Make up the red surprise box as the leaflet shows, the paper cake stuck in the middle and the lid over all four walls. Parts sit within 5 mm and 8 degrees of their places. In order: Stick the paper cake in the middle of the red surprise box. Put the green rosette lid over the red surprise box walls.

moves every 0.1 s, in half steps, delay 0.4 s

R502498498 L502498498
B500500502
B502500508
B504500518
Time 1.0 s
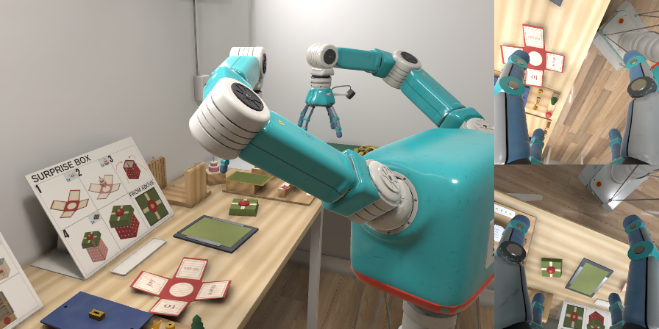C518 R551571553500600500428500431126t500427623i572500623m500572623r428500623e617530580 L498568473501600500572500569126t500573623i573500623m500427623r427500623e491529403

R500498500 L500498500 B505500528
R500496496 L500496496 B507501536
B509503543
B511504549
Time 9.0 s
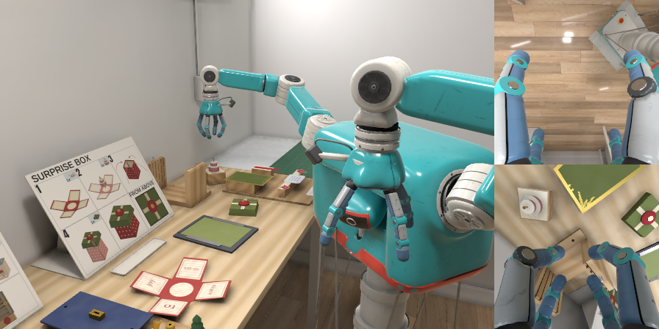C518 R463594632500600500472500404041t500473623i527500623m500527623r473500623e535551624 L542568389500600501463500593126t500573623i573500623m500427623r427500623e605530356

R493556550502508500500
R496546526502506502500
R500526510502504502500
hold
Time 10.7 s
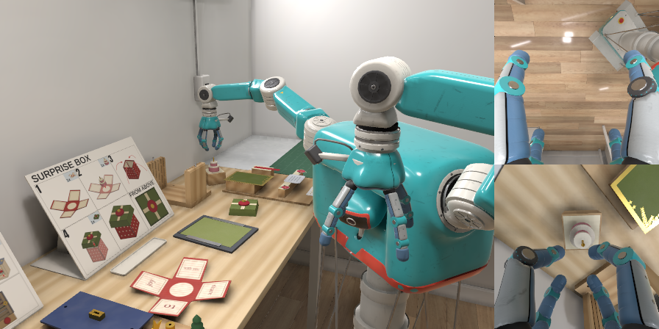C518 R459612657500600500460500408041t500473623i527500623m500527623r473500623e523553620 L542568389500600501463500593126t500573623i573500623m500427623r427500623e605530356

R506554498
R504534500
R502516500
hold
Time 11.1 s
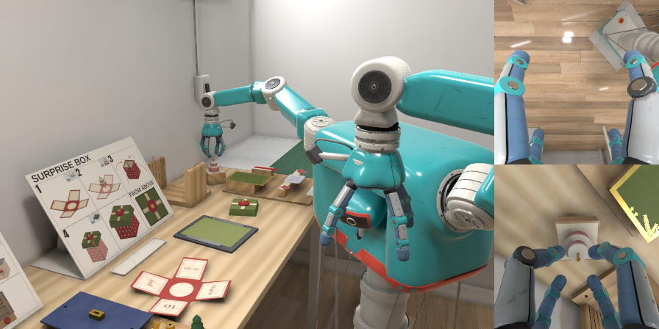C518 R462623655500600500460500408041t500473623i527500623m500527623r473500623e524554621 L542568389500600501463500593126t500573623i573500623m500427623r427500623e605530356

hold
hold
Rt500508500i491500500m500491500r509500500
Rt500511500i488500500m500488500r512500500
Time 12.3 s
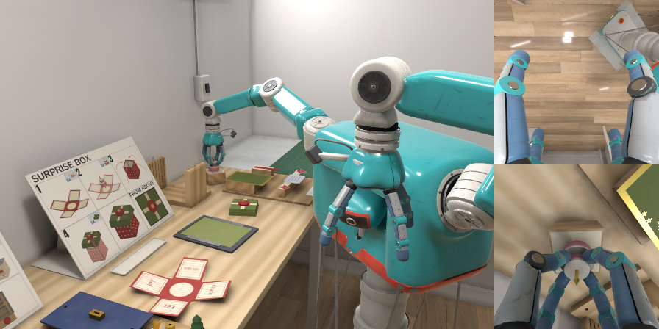C518 R462628655500600500460500408024t500481623i519500623m500519623r481500623e523555621 L542568389500600501463500593126t500573623i573500623m500427623r427500623e605530356

R528434476i487500494m500486493r514500493
R550422455t500509496e594488521
R563426431500502500500i486500493
R565442413500508500500t500510496i484500493m500484492r516500492
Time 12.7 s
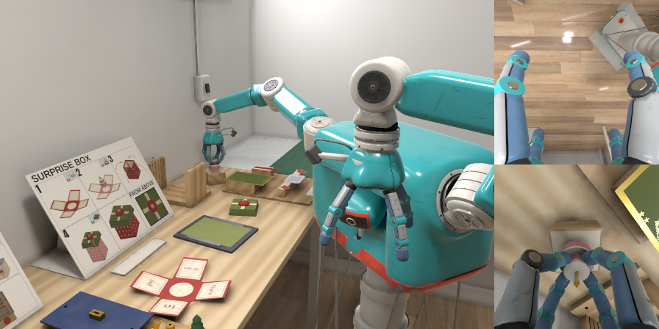C518 R463624655500600500460500408023t500482622i518500622m500518622r482500622e526553622 L542568389500600501463500593126t500573623i573500623m500427623r427500623e605530356

R559458399500510500500t500511495i484500492m500483491r517500491
R547468388498510500500
R537478380498512498500
R527484376498512498500e518500498
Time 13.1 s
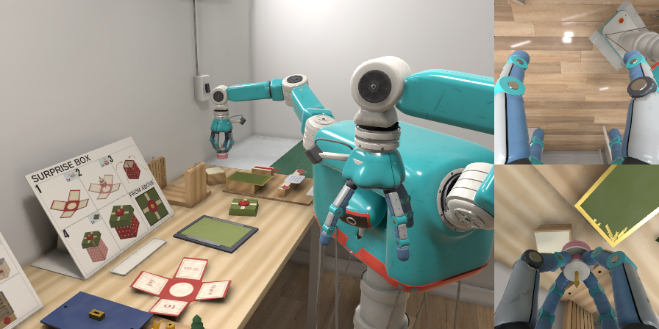C518 R475609641500600501458500409023t500482622i518500622m500518622r482500622e547551626 L542568389500600501463500593126t500573623i573500623m500427623r427500623e605529356

R515490374498510498500e496502500
R507494372498510498500e476500502
R499498372498512498500
R493500372498512500500
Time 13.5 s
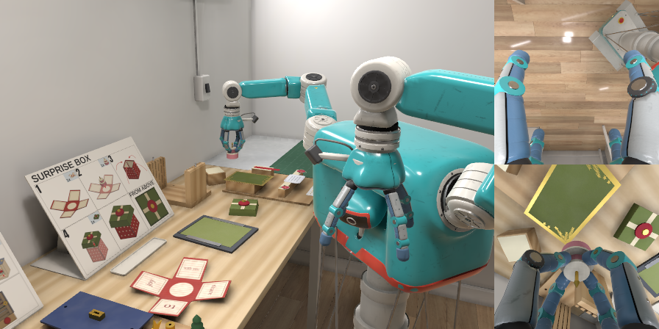C518 R484604616499600501451501413023t500482622i518500622m500518622r482500622e557550625 L542568389500600501463500593126t500573623i573500623m500427623r427500623e605529356

R489504374498512500500
R485504376498512500500
R481506378498512500500
R477508376498510500500
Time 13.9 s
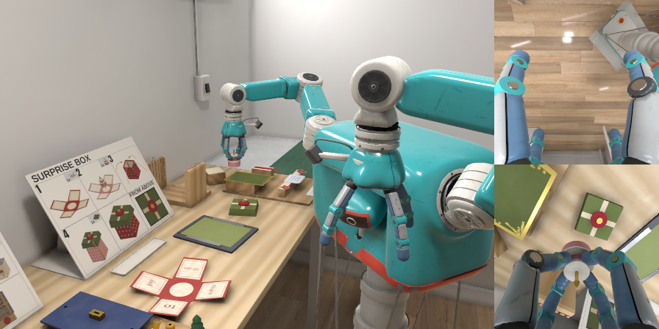C518 R485604589500600501444501417023t500482622i518500622m500518622r482500622e548549625 L542568389500600501463500593126t500573623i573500623m500427623r427500623e605529356

R473510376498510500500
R471510380498512500500
R469512382498512500500e385506427
R469514380498512500500
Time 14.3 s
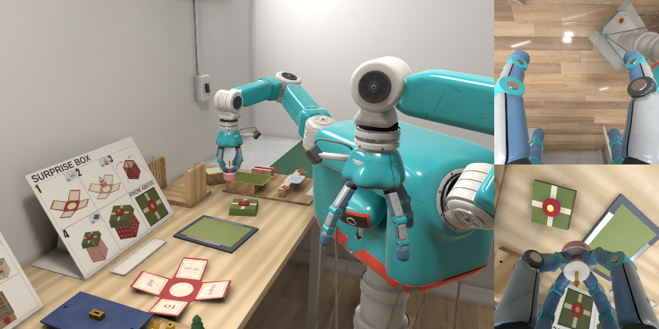C518 R482605565500600501438501422023t500482622i518500622m500518622r482500622e532549622 L542568389500600501463500593126t500573623i573500623m500427623r427500623e605529356

R467516380500512500500
R465518382500512500500
R465520384498510502500
R465522384498510502500
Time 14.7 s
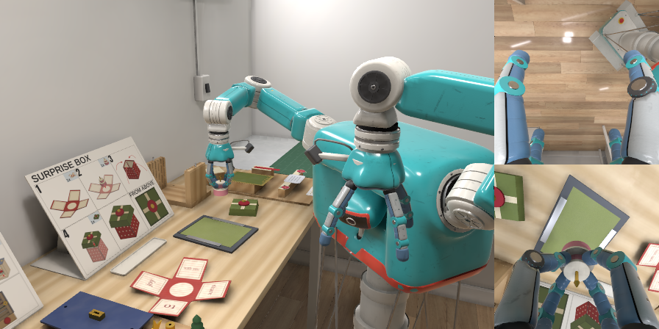C518 R476609535500600500431501428023t500482622i518500622m500518622r482500622e499551604 L542568389500600501463500593126t500573623i573500623m500427623r427500623e605530356

R467526384500510500500e447516387
R465530386500510500500e457520386
R465534386498512502500e469522390
R465542388498512502500
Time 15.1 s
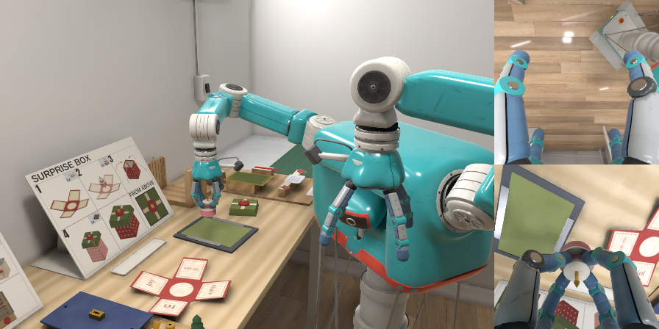C518 R468613509500600500425501434023t500482622i518500622m500518622r482500622e482555580 L542568389500600501463500593126t500573623i573500623m500427623r427500623e605530356

R469548398500510502500
R473556412500506502500
R481556434498504502500
R490552462
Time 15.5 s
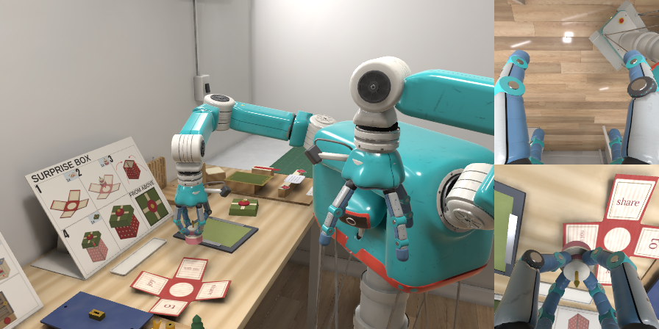C518 R461622483500600500419501441023t500482622i518500622m500518622r482500622e475560554 L542568389500600500463500593126t500573623i573500623m500427623r427500623e605530356

R496536486
R498514498
hold
hold
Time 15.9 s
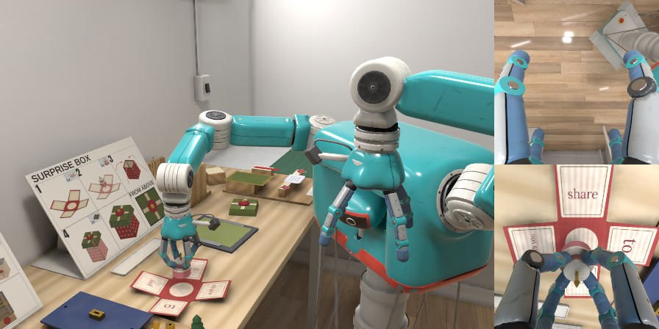C518 R457634468500600500417500444023t500482622i518500622m500518622r482500622e475568538 L542568389500600501463500593126t500573623i573500623m500427623r427500623e605530356

hold
hold
Ri484499492m500483492r516499492
hold
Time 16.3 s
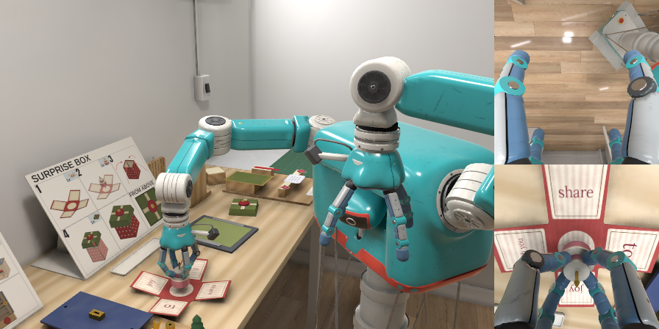C518 R457636468500600500417500444023t500482622i518500622m500518622r482500622e475570538 L542568389500600501463500593126t500573623i573500623m500427623r427500623e605530356

hold
R502502502
R504512500
R506518500
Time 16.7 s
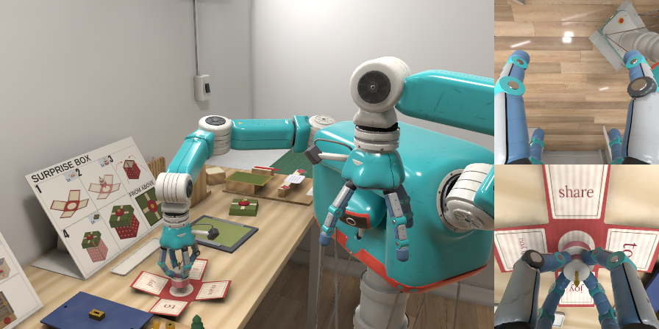C518 R457636468500600500417500444023t500482622i518500622m500518622r482500622e475570538 L542568389500600501463500593126t500573623i573500623m500427623r427500623e605530356

R504518500i484499492r516499492
R502512500i484499492r516499492
R502508500i484499492r516499492
R502504500i484499492r516499492
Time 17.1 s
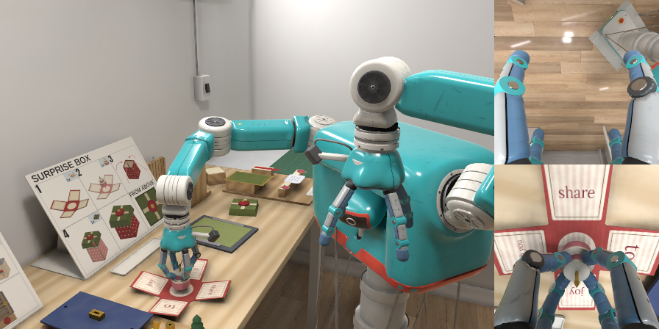C518 R457639468500600500417500444023t500482622i518500622m500518622r482500622e475571538 L542568389500600501463500593126t500573623i573500623m500427623r427500623e605530356

R502504502i484499492r516499492
Ri484499492r516499492
Ri484499492r516499492
Ri484499492r516499492
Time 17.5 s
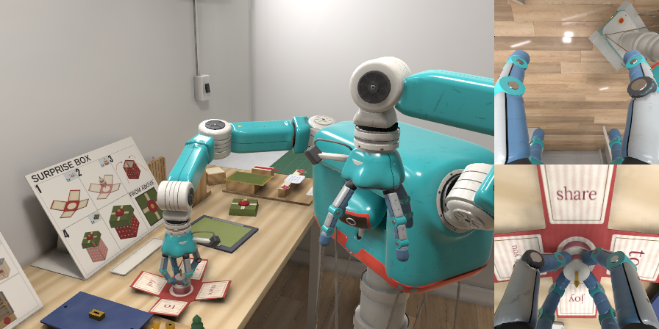C518 R457641468500600500417500444023t500482622i518500622m500518622r482500622e475573537 L542568389500600501463500593126t500573623i573500623m500427623r427500623e605529356

Ri484499492r516499492
Ri484499492r516499492
Ri484499492r516499492
Ri484499492r516499492
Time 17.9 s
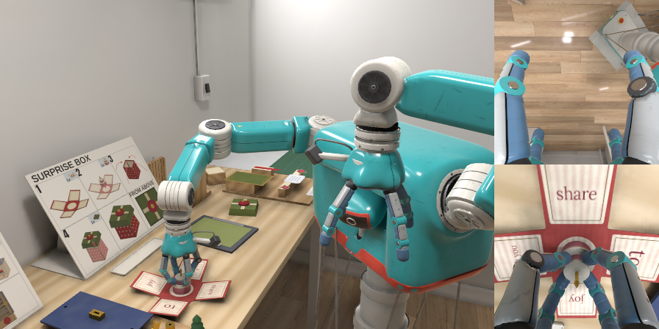C518 R457641468500600500417500444023t500482622i518500622m500518622r482500622e475573538 L542568389500600501463500593126t500573623i573500623m500427623r427500623e605530356

R502494502i484498492r516498492 Lt500492500i491500500m500509500r509500500
R502474500502500498500i484498492r516498492 Lt500488500i488500500m500512500r512500500
R500442500490500494500i484498492r516498492 L488498508510496504500t500489500i489500500m500511500r511500500
R502408504472500490500i484498492r516498492 L466498522526490508500t500491499i490500499m500510499r510500499
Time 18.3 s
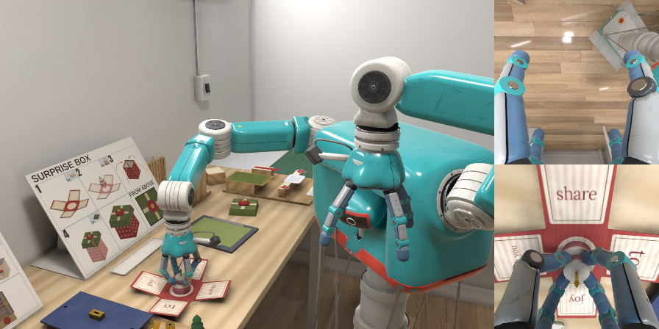C518 R457641468500600500417500444023t500482622i518500622m500518622r482500622e475573538 L542568389500600501463500593126t500573623i573500623m500427623r427500623e605530356

R504388508452500484500i484498492r516498492 L438500541546484512500t500494500i496500500m500504500r504500500
R506384508438500477500i484498492r516498492e501490604 L411504559564478517500t500495500i496500500m500504500r504500500
R508388508430500473500i484498492r516498492e507508604 L397506567574474517500t500500501i494500501m500506501r506500501
R510390506426500473500i484498492r516498492 L397504571578476515500t500490502i474500499m500526499r526500499
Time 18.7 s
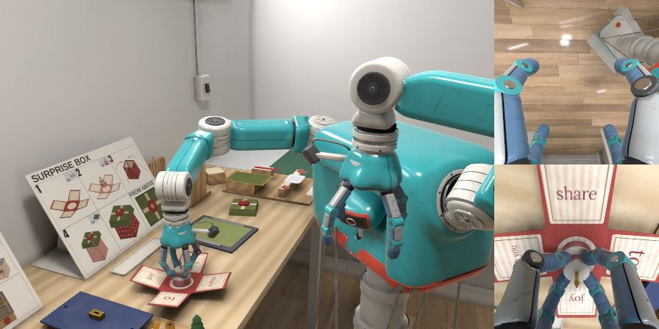C518 R458630468504600491417498444023t500482622i518500622m500518622r482500622e474569543 L539568391497600509460490591106t500560623i560500623m500440623r440500623e604530356

R516390508424500473500i484498492r516498492 L397504577582478513500t500499500i498500500m500502500r502500500
R522394506426500473500i484498492r516498492 L401506581584480511500t500497499i497500499m500503499r503500499e440538489
R530394498426500473500i484498492r516498492 L403508585584482507500t500502498i511500499m500489499r489500499
R538398490426500473500t500511494i484498492r516498492 L407510589584484505500t500501499
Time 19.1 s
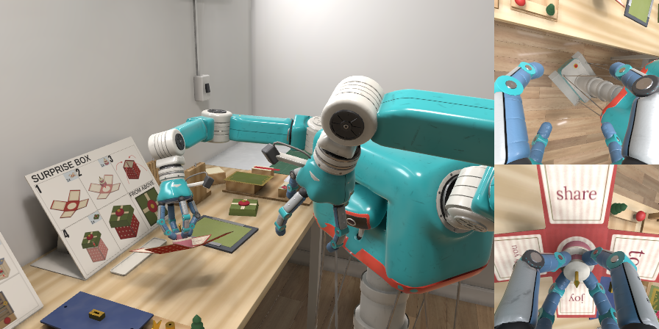C518 R460605468522580445416487448023t500482622i518500622m500518622r482500622e475570565 L517569405481581555451443566092t500555624i550500624m500450624r450500624e596534354

R544414478430500475500i484498492r516498492 L417510593578488503500
R550434461438500477500i484498492r516498492 L429506591568492501500
R547454450454500484500i484498492r516498492e502562470 L445502583548496502500i501500500m500499500r499500500e422588519
R534476452478500492500i484498492r516498492 L465500568524498502500e440548523
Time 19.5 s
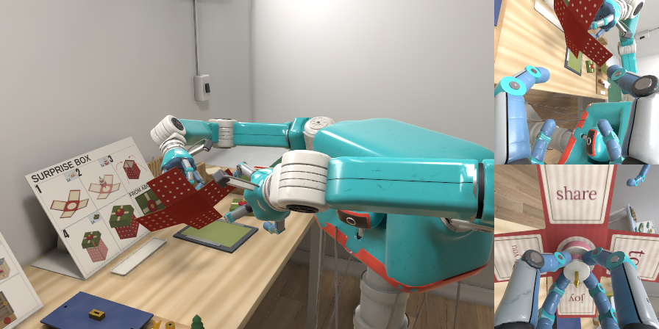C518 R466581468534534412412479458023t500482622i518500622m500518622r482500622e479582578 L495569424468534589450415514091t500553623i551500623m500449623r449500623e580545352

R522490466i484498492r516498492 L484496544
R512496484i484498492r516498492 L496496520
Ri484498492m500483491r516498492
Ri484498492r516498492
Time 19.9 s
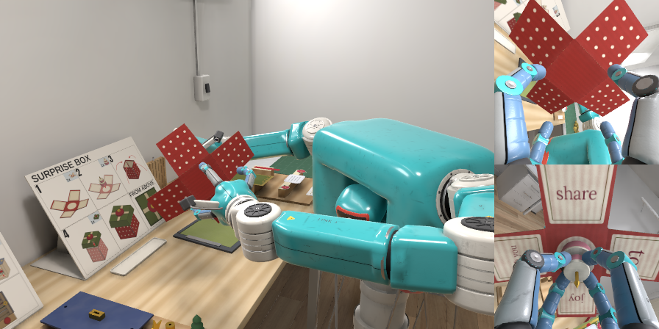C518 R474570459536501407409477465022t500482621i518500622m500518622r482500622e479593574 L482570441464501593451415482093t500553623i553500623m500447623r447500623e563562355

Ri484498492r516498492
Ri484498492r516498492
Ri484498492r516498492
Ri484498492r516498492 L504496502
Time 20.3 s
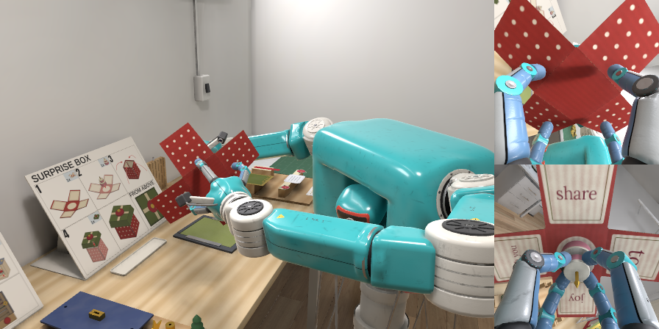C518 R476570457536500407409477465022t500482621i518500622m500518622r482500622e479593572 L481570443464500593451415481093t500553623i553500623m500447623r447500623e561563356

Ri484498492r516498492
Ri484498492r516498492 L504496500
Ri484498492r516498492
Ri484498492r516498492
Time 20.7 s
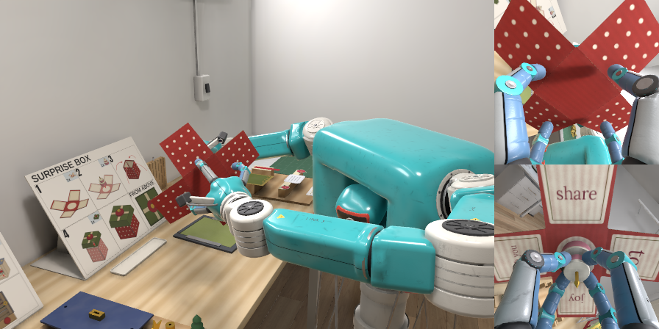C518 R476570457536500407409478465022t500482621i518500622m500518622r482500622e479593572 L481570443464500593451415481093t500553623i553500623m500447623r447500623e561563356

Ri484498492r516498492 L500498502
Ri484498492r516498492 L494498506502500500500
Ri484498492r516498492 L488498514506498500500
Ri484498492r516498492 L486496524
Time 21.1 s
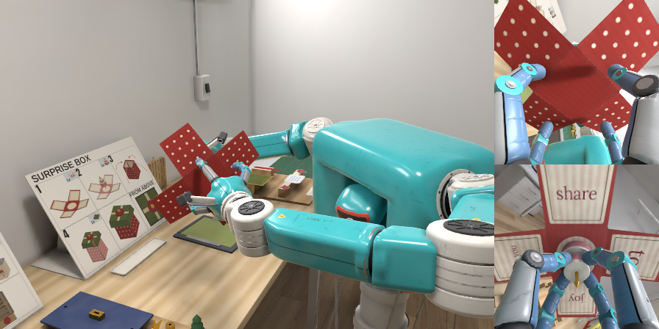C518 R476570457536501407409478465022t500482621i518500622m500518622r482500622e479593572 L481569443464500593451415481093t500553623i553500623m500447623r447500623e561563356

Ri484498492r516498492 L488494534
Ri484498492r516498492 L488494542
Ri484498492r516498492 L487496550
Ri485498493r516498492 L489496550r501500501
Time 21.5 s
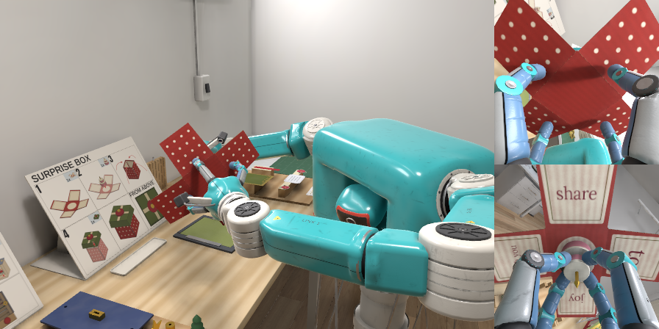C518 R476570457536501407409478465022t500482621i518500622m500518622r482500622e479593572 L478570446463497593451416478093t500553623i553500623m500447623r447500623e558565357

Ri485498492r516498492 L492496542i498500501
Ri484498492r516498492 L494496528i497500501m500502501r503500501
Ri484498492r516498492 L496496516
Ri484498492r516498492 L500496508t500499501i497500501
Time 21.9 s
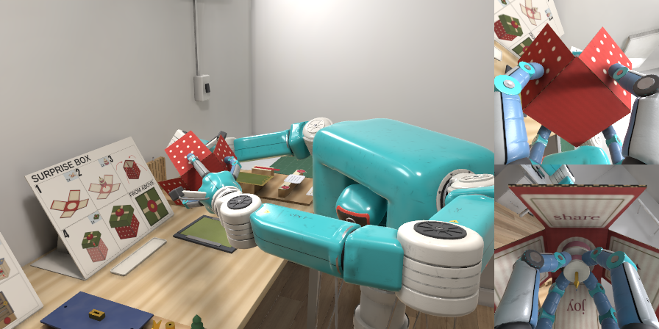C518 R475570457536501407409478465022t500482621i518500622m500518622r482500622e479593572 L475569454463497593451416478096t500555623i556500622m500445623r444500623e553566361

Ri484498492r516498492 Lm500503500
Ri484498492r516498492 L502496502t500495500i492500500m500508500r508500500
Ri484498492r516498492 Lt500490500i485500500m500515500r514500500
Ri484498492r516498492 Lt500488499i482500499m500517499r517500499
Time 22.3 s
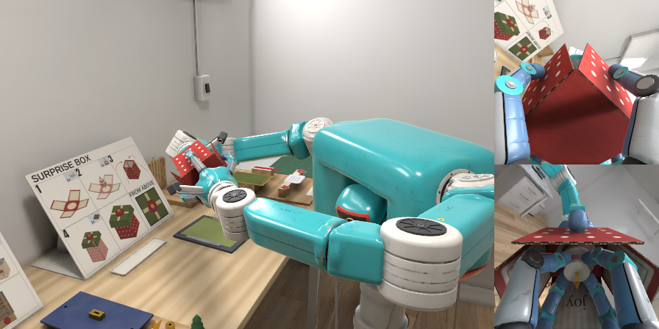C518 R476570457536501407409478465022t500482621i518500622m500518622r482500622e479593572 L474569458463497593451416478095t500554623i554500623m500446623r446500623e550566363

Ri484498492r516498492 Lt500494500i492500500m500508500r508500500
Ri484498492r516498492 Lm500507499r506500499
Ri484498492r516498492 Lt500499500i498500500m500503500r503500500
Ri484498492r516498492 L502496502t500500499i499500500m500501500r501500500
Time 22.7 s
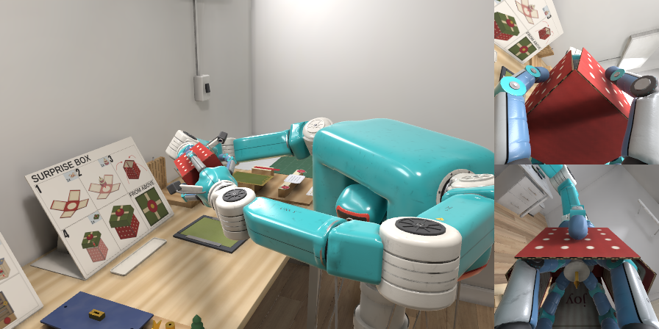C518 R476570457536500407409478465022t500482621i518500622m500518622r482500622e479593572 L474569458463497593451416478080t500547623i546500624m500453623r453500623e550566364

Ri484498492r516498492 Lt500502500i501500500m500499500r499500500
Ri484498492r516498492 L500496504t500503500i503500500m500498500r497500500
Ri484498492r516498492 L502498500t500504501i504500500m500496500r496500500
R502498504i484498492r516498492 L506498492t500509501i512500500m500489500r489500500
R500498510t500511495i484498492r516498492 L512498472t500519501i520500500m500481500r481500500
R496496520i484498492r516498492 L521498446t500519500i520500499m500481499r481500499e538490470
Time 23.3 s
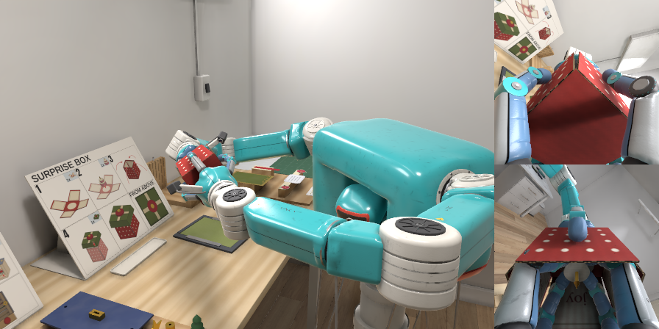C518 R476570457536501407409478465022t500482621i518500622m500518622r482500622e479593572 L474569458463497593451416478082t500547623i547500624m500452623r452500623e550566364

R484498534508500502500i484498492r516498492 L529500432t500513499i513500499m500488499r487500499
R468504546520500506500i484498493r516498492 L531500432500500498500
R456526544542500514500i484498493r516498492 L531498434492500478500
R452562527564498525500i484498492r516498492 L531496432479496446500m500499500
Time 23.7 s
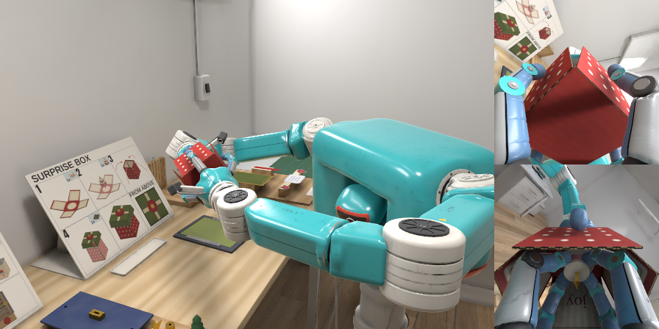C518 R475571458536501407409478465022t500482621i518500622m500518622r482500622e479594574 L475569454463497593451415478111t500562625i562500624m500438624r438500624e554565360

R454584516578498529500i484498492r516498492 L535492430471490424500
R464602506586500531500i484498492r516498492 L537490426469480414500
R476610500588502531500i484497492r516497492e481428428 L537492428467472414500
R486616494590500533500i484497492r516497492e483438410 L541492428463464416500
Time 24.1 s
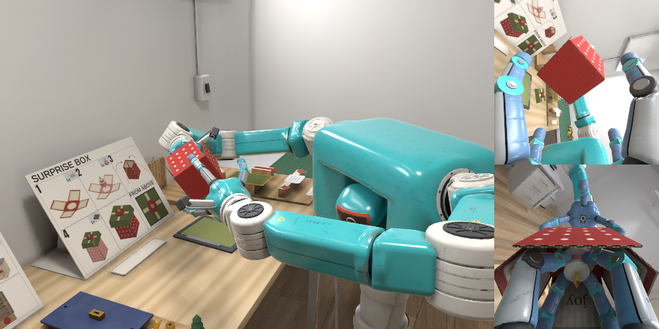C518 R467576466535524409411478460022t500482622i518500622m500518622r482500622e478582577 L482570439463506593441421481126t500570624i571500623m500430623r429500623e566554355

R492620494590500533500i484497492r516497492e487454386 L543490428461456418500e537410550
R496620492586500533500i484497492m500484492r516497492e495476370 L545490430461448424500e528440536
R498622494574500529500i484497492r516497492e503504374 L543492432457442428500e518466522
R500614496542500516500i484497492r516497492 L543492434455436436500e510478516
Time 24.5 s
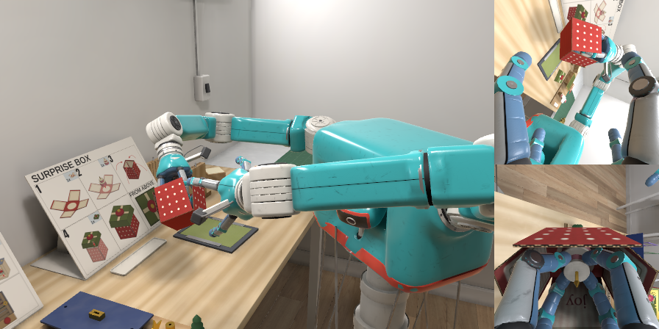C518 R460597468525574438415486449022t500482622i518500622m500518622r482500622e475570567 L489570426466543584410461484126t500570623i571500623m500429623r429500623e575533360

R502600500i484497492r516497492 L543494436451432443500e504480518
R504564502i484497492r516497492 L545494440448428453500e500480520
R504532498500500500500i484497492r516497492 L545494440448430463500e500482518
R504510498i484497492r516497492 L543498442458446476500e504496504
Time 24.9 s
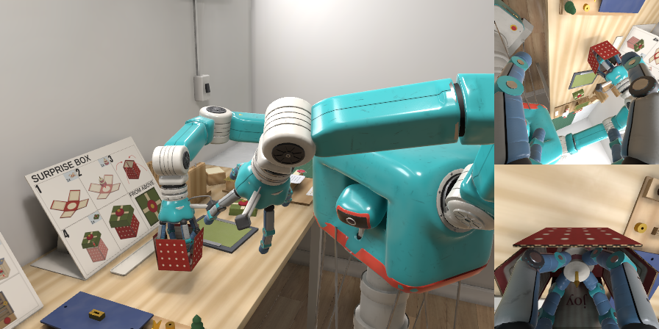C518 R458625468503600494417499444022t500482622i518500622m500518622r482500622e475564542 L499570410477581555412507453126t500570623i571500623m500429623r429500623e582519367

Ri484497492r516497492 L539500448472464484500e508510488
Ri484497492r516497492 L530500460486484492500e514518478
R502498500i484497492r516497492 L522500474
Ri484497492r516497492 L512498488500500500500
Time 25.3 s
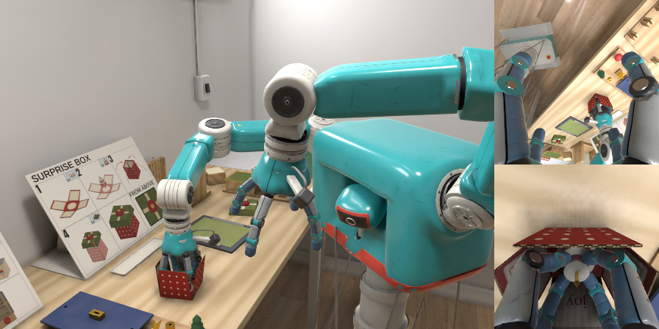C518 R458641468500600500417501444022t500482622i518500622m500518622r482500622e475572537 L511569393495599509458506410126t500570623i571500623m500429623r429500623e584515371

Ri484497492r516497492
Ri484497491r516497492
Ri484497491r516497492
Rt500508496i489498495m500489495r511498495
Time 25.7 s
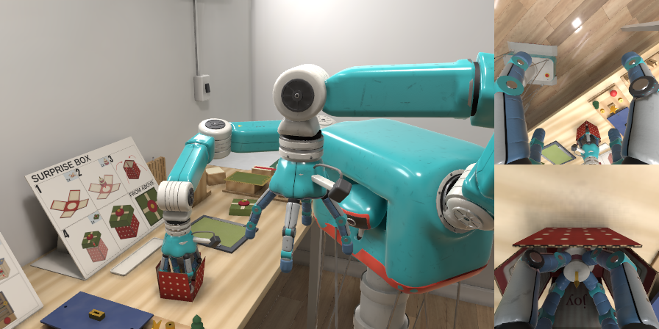C518 R458641468500600500417500444022t500482622i518500622m500518622r482500622e475572537 L517570385500600500469500405126t500570623i571500623m500429623r429500623e587518367

Rt500502499i497500499m500497499r503500499
Rt500499500i501500500m500501500r499500500
Rt500498500i502500500m500502500r498500500
R502486500t500497500i503500500m500503500r497500500
R502462500
R500442500500490502500
R500444502500458502500
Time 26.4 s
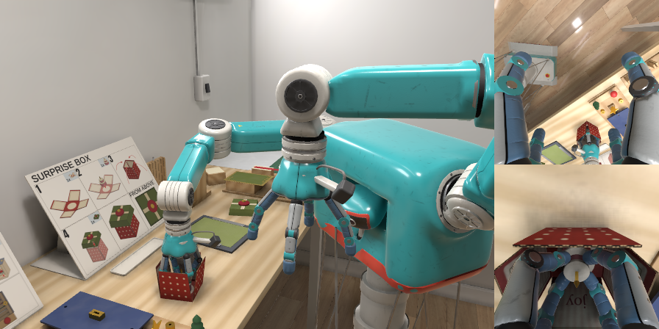C518 R458641468501600500417500444026t500480622i519500622m500520622r480500622e475572537 L517570385500600500469500405126t500570623i571500623m500429623r429500623e587518367

R502454502500430500500t500499500i502500500m500501500r498500500
R502458500500418500500t500498501i503500501m500502501e502478504
R502460500500424500500t500498501r498500501
R502466500500438500500t500498501
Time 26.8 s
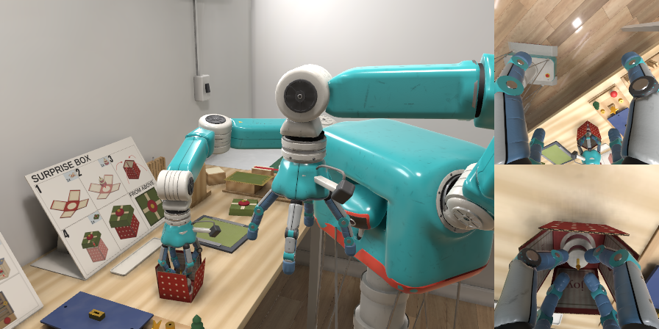C518 R458632468500600500425500433030t500478622i521500622m500522622r478500622e475568538 L517570385500600500469500405126t500570623i571500623m500429623r429500623e587518367

R500478500500456500500m500501500
R500488500500478500500m500501500r499500500
hold
hold
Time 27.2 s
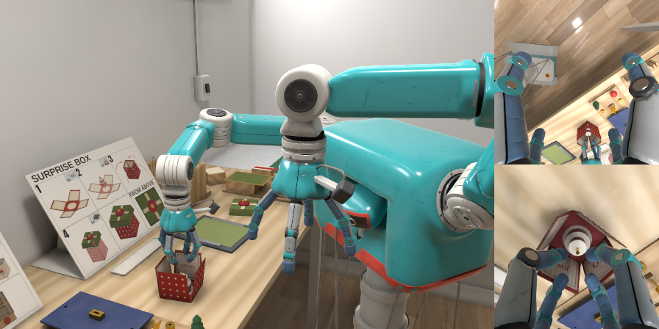C518 R458624468500600500471500404034t500476623i524500623m500524623r476500623e475564539 L517570385499600500469500405126t500570623i571500623m500429623r429500623e587518367

hold
Rt500496502i507500502m500504502r494500502
Rt500482504i526500504m500517504r474500504
Rt500468504i550500498m500534503r450500498
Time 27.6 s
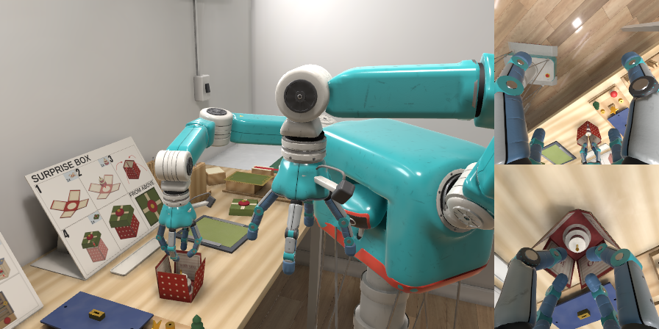C518 R458623468500600500481500402035t500476623i524500623m500524623r475500623e475564539 L517570385500600500469500405126t500570623i571500623m500429623r429500623e587518367

Rt500461500i557500490m500542499r443500490
Rt500468496i544500486m500534496r456500486
hold
Rt500491497i511500492r489500492
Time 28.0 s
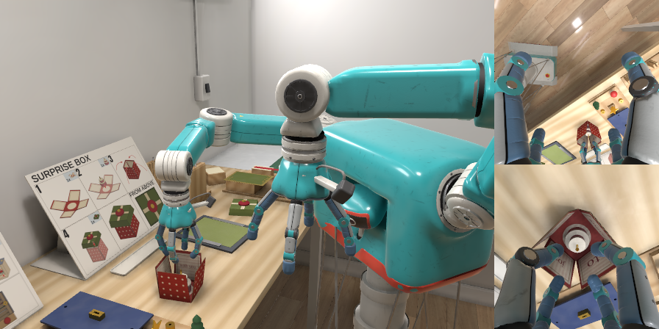C518 R458623468500600500480500402065t500460627i546500628m500539627r454500627e475564539 L516570385500600500469500405126t500570623i571500623m500429623r429500623e587518367

Rt500497499i507500494r494500495
R502498502i507500495r494500495
R500518502500502500500
R498546500500506500500r496500497
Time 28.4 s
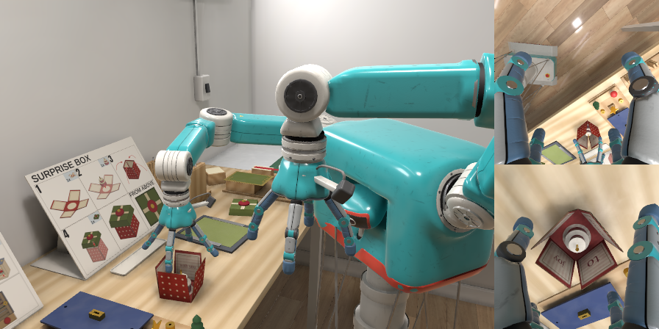C518 R458623468500600500480500402126t500429624i587500616m500571624r413500616e475564539 L516570385500600500469500405126t500570623i571500623m500429623r429500623e587518367

R498568500500506500500i504500496
R500576498i504500497
R502568498r497500497
R502552500r497500497
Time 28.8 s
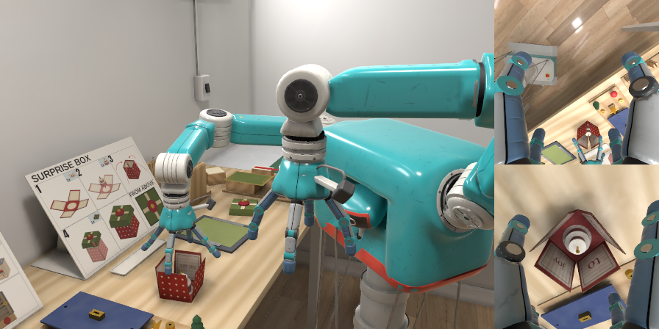C518 R458628468500600500478500402126t500427623i593500612m500572623r410500614e475567538 L517570385499600500469500405126t500570623i571500623m500429623r429500623e587518367

R502534500r497500497e500516494
R502522502r498500498e500506496
Rr497500497
Rr496500497
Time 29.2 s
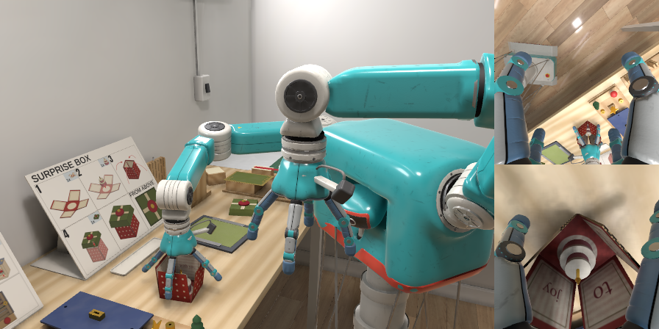C518 R457643467500600500477500403126t500427623i596500609m500572623r408500612e475575537 L516570385500600500469500405126t500570623i571500623m500429623r429500623e587518367

R502476500m500501500
R502444500r495500496
R502416500500506500500r496500496
R502406502500512500500
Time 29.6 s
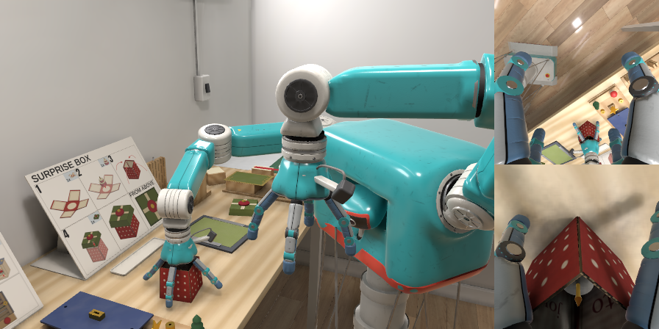C518 R457646467500600500477500403126t500427623i596500608m500572623r408500612e475576537 L517570385499600500469500405126t500570623i571500623m500429623r429500623e587518367

R502422500500542500500m500499500r499500499
R502452500500578500500e502470502
R500478500500598500500e502480496
R500490502500604500500e502486498
